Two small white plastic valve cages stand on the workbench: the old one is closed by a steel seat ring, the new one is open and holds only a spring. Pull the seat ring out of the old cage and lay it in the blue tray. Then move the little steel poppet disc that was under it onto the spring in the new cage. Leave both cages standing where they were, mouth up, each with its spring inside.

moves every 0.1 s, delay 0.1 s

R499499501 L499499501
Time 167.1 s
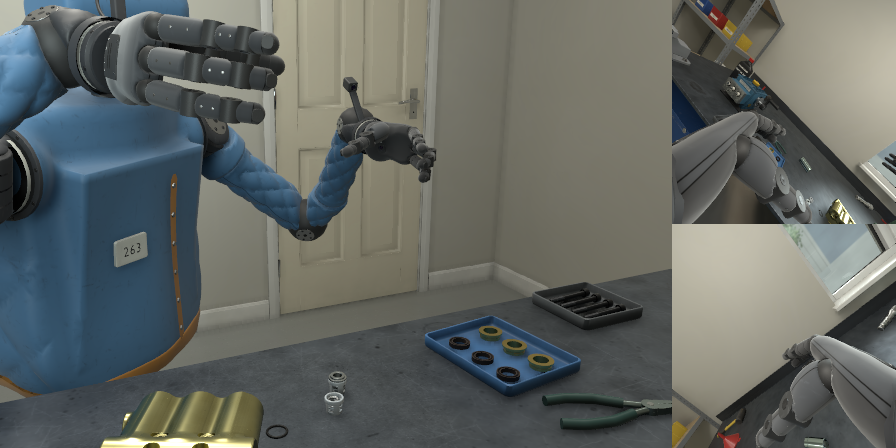C516 R488501373599517502503495400096t517487622i529606624m506607625r482607621e394537352 L521537487469517406405500531096t517513622i529394624m506393625r482393621e485589583

Rm500498500
Rm500481499r501490501
Rm500456486r504458495
Ri500499500m500445464r505437468
Rm500458457r504448448
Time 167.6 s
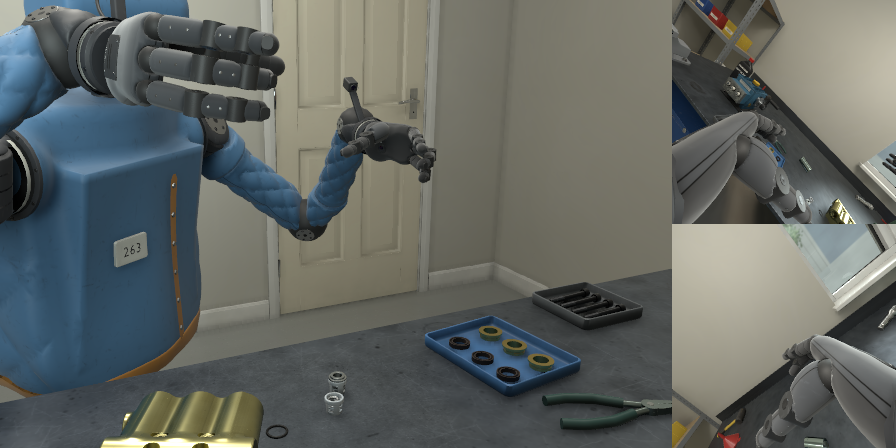C516 R488501373599517502503496400080t517487622i529606624m506563610r486564614e394537352 L521537487469517406405500531096t517513622i529394624m506393625r482393621e485589583

Rm500481469r501476454
Rr500496476
Rm500498494r500500492
Rm500500495
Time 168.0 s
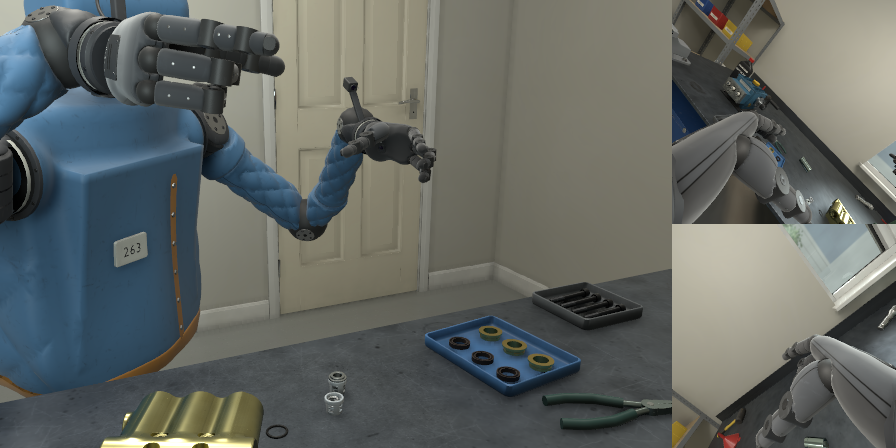C516 R488501373599517502503496400071t517487622i529605624m506544579r487540568e394537352 L521537487469517406405500531096t517513622i529394624m506393625r482393621e485589583

Lm500502500
Lm500519499r501511502
Lm500544486r504542495
Li500501500m500555464r505563468
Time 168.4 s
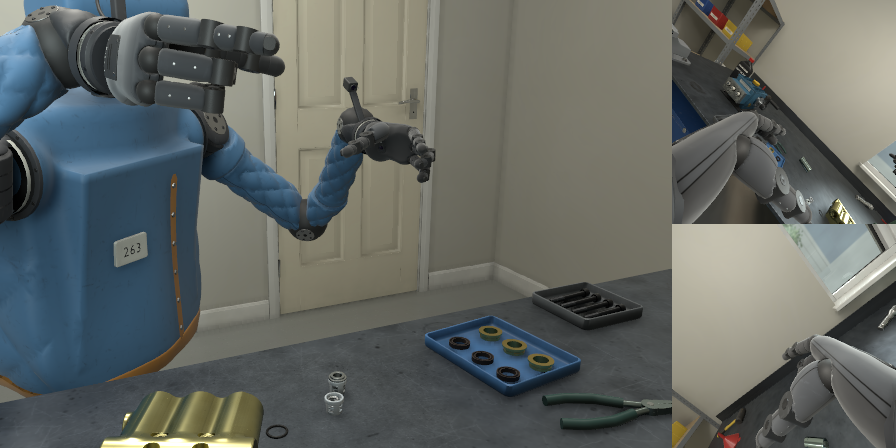C516 R488501373599517502503496400071t517487622i529605624m506544575r487540567e394537352 L521537487469517406405500531091t517513622i529394624m506415622r483409623e485589583

Lm500542457r504552450
Lm500519469r501524456
Lr500505478
Lm500501494r500501493
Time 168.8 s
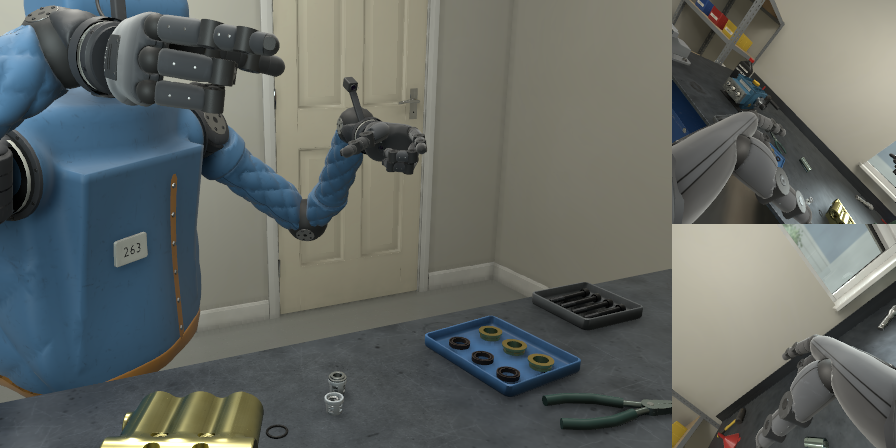C516 R488501373599517502503496400071t517487622i529605624m506544575r487540567e394537352 L521537487469517406405500531070t517513622i529395624m506456580r487460572e485589583

Ri500499501 Li500501501m500500495r500499495
R500502503498498502500t500506502i499489502 L499499497501501500500t500494502i499511502r500499496
R501508506495494505500t500511502i498483500 L500500492502503499500t500489502i498517500
R503515508491490508500t500512501 L501502488503505499500t500488501
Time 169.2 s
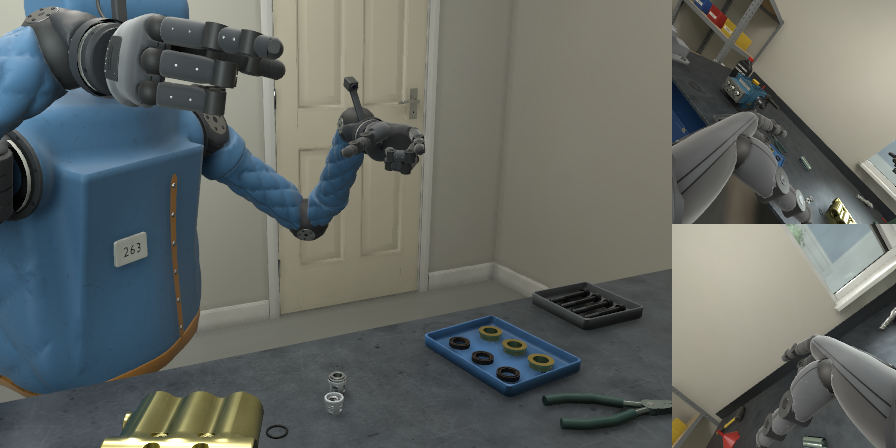C516 R489503374598521506507492401060t517492623i528594625m506544575r487540567e392537352 L521537486467518407406500533060t517508623i528406625m506456575r487460567e486588582

R505519510488487511500t500511499i499490492 L501503486504506499500t500489499i499510492
R506521512487485513500t500510494i499490486 L502503483504507498500t500491494i499510486
R506523513487485513500t500512487i499490486 L503503480505509498500t500488487i499510486
R506524512487485513500t500512485i499490491 L503504477506510498500t500488485i499510491
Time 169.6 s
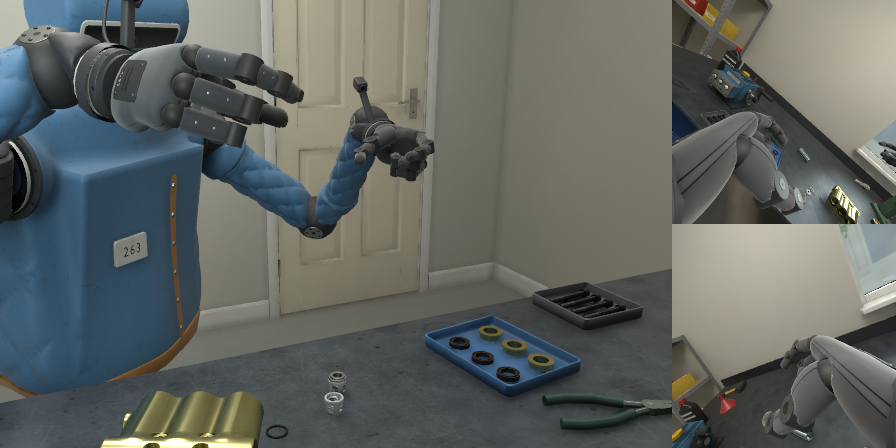C516 R492513379590540520530477407036t517508618i527578612m506544575r487540567e386537352 L522539478457525413410499544037t517492618i527422612m506456575r487460567e492585576

R506524512487485513500t500510489i499490497 L503505476506510498500t500489489i499510497
R506523513487485513500t500510495i499495500 L503505475506510498500t500489495i499505500
R507524514487484513500t500510499i499495500 L503505475507510498500t500490499i499505500
R507525514487484513500t500504500 L504505475507510498500t500496500
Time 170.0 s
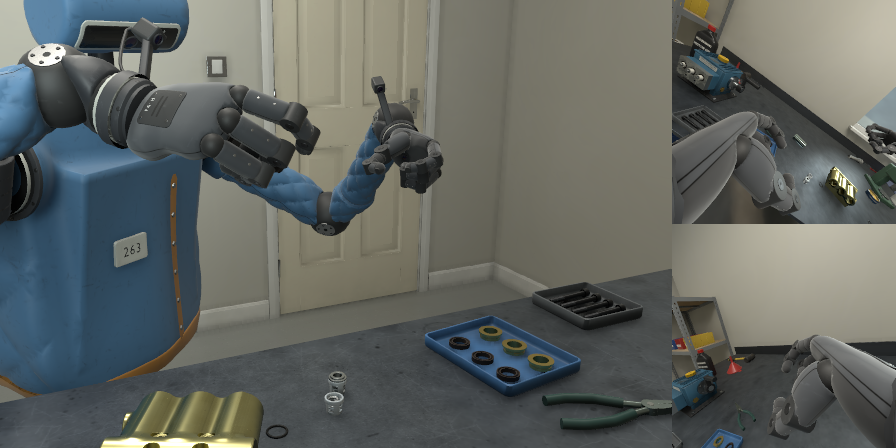C516 R494525385574561529556469423019t517521608i526570609m506544575r487540567e385538352 L523542467445534424418496557019t517478608i526430609m506456575r487460567e499580566

R507525513486485513500t500501500i500497500 L504504475506509498500
R507525513486485513500t500501500 L503504475506509498500t500499500
R507526514487485513500t500502500 L503505475506510497500t500498500
R507527514487485513500t500502499i500497499 L503505475506510497500t500501500i500501500
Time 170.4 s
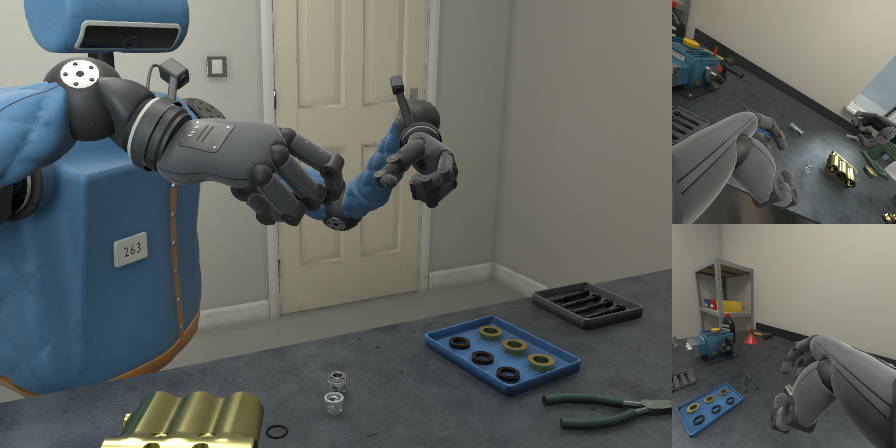C516 R497538390553580529577469445015t517524608i526567609m506544575r487540567e391539352 L525545456436543436428493569015t517476608i526432609m506456575r487460567e505574554

R507528514486485513500t501507498i500492497m500500497r500500498 L503505475507510498500t501496498i500507498m500500498r500500498
R507528514486485513500t500501500i500501500m500499500r500501500 L503504476507510498500t500499500i500501500m500501500r500500499
R507529515486485514500m500500501 L502504476506509498500t501494499i500504499m500500499r500500499
R507531515487485514500r500500501 L502504478505508498500t499500501i500496501m500500501r500500501
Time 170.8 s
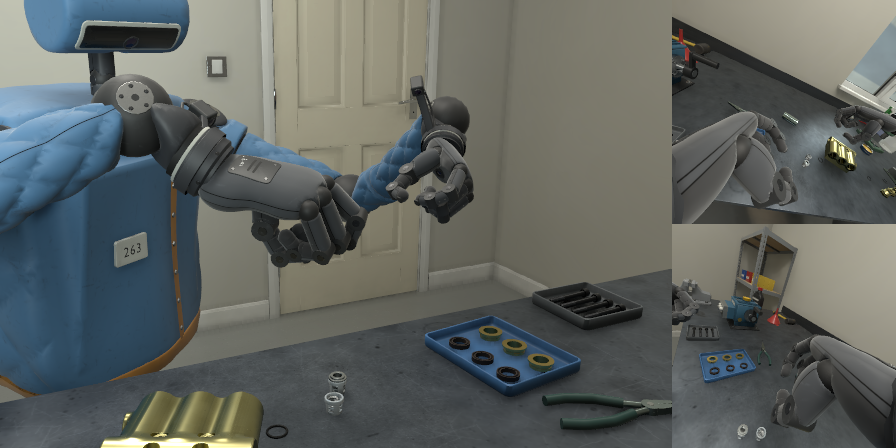C516 R500552395529593520593477470011t518527607i526566608m506543574r487540566e402542353 L526548445428550452439487578011t518474607i526436608m506457574r487460566e508565541

R507533515487485513500e527504505 L502504481505508498500i500497501
R506533513488486511500 L502502484504507498500
R505532511489488510500 L501502486504505498500t500501500
R504529509492491508500 L501502488503505498500
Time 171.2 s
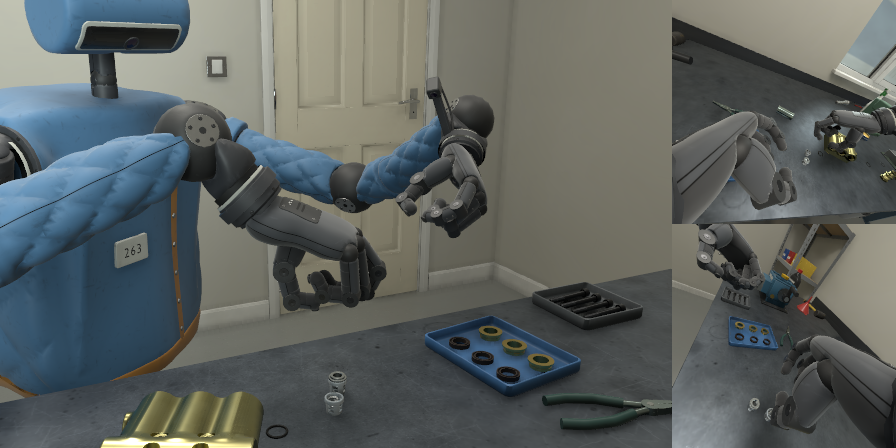C516 R502567400509599507599491493013t517526608i526567609m506544575r487540567e412544355 L527550438425555463447483583013t517474608i526433609m506456575r487460566e509558530

R503524508494493506500 L501501490502504499500
R501519505496496503500 L500500492502503499500
R500515503498498501500 L500501494502503499500
R500510502499499501500 L499500496502502499500
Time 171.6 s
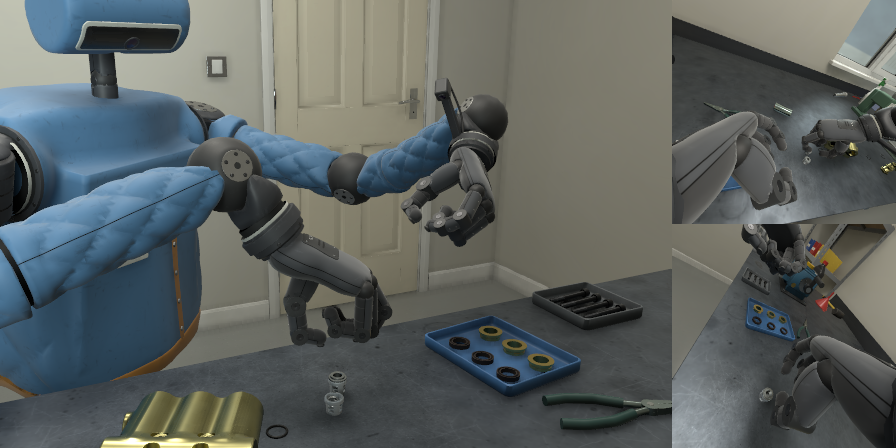C516 R503576402503600501600497501013t517526608i526567609m506544575r487540567e415547356 L528551434423557470452481586013t517474608i526433609m506456575r487460566e508552524

L499499499
hold
hold
R499498501
hold
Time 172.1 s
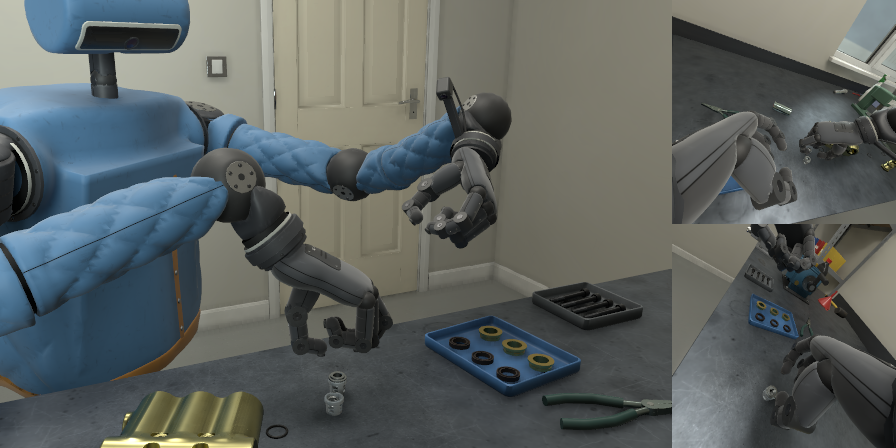C516 R503578402502600501600498501013t517526608i526567609m506544575r487540567e415547356 L528551433424558471452480586013t517474608i526433609m506456575r487460566e508551523

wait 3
R499498502 L498498502
R499497502 L498498503
R499497502 L498498503
hold
hold
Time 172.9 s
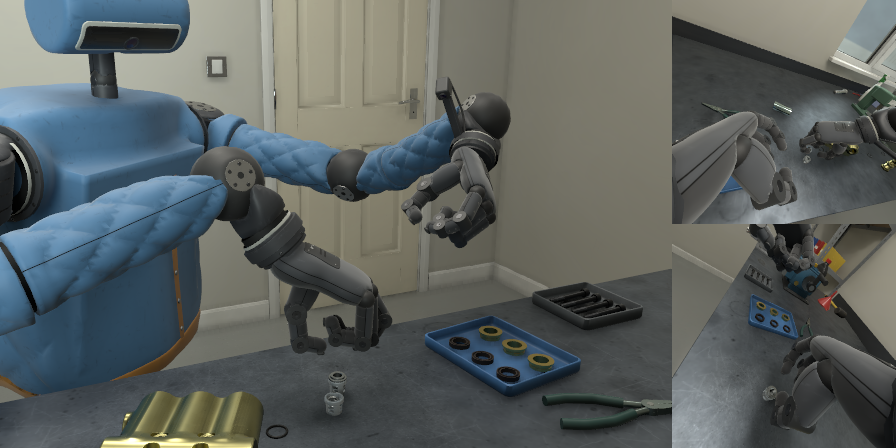C516 R503577402502600501600498501013t517526608i526567609m506544575r487540567e415547356 L528551433424558471452480586013t517474608i526433609m506456575r487460566e508552523

R499506500
R500514499
R500519500
R499520501
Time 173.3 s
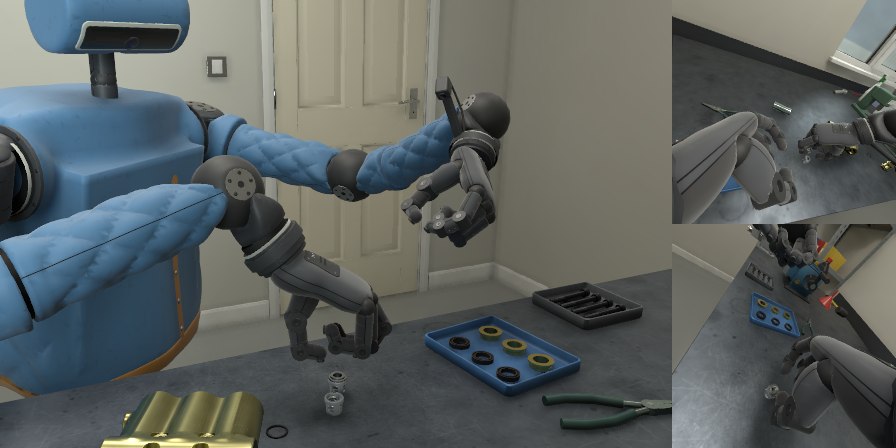C516 R503581402502600501600498501013t517526608i526567609m506544575r487540567e414549356 L528551433424558471452480586013t517474608i526433609m506456575r487460566e508552523

R499517501
R499513501
R499508501
R499506501
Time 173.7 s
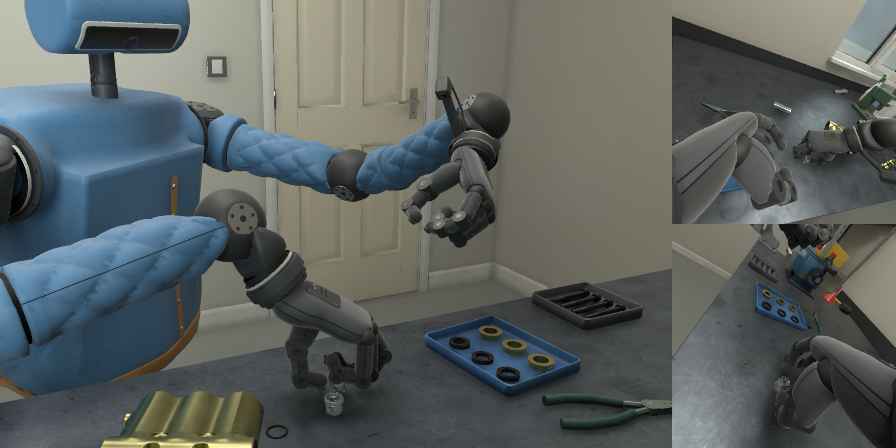C516 R503589402502600501600498501013t517526608i526567609m506544575r487540567e413552357 L528551433424558471452480586013t517474608i526433609m506456575r487460566e508552523

hold
hold
hold
R500494501
R500488502
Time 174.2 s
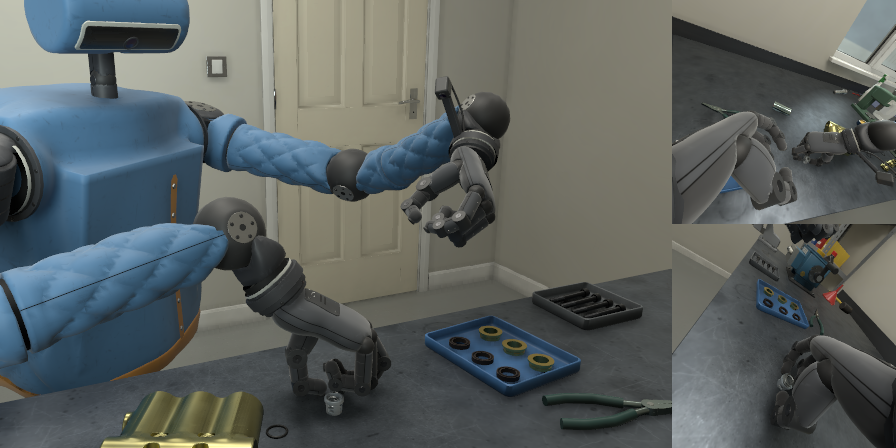C516 R503590402502600501600498501013t517526607i526567609m506544575r487540567e413552357 L528551433424558471452480586013t517474608i526433609m506456575r487460566e508552523

R500485502
R499487502
R499492501
hold
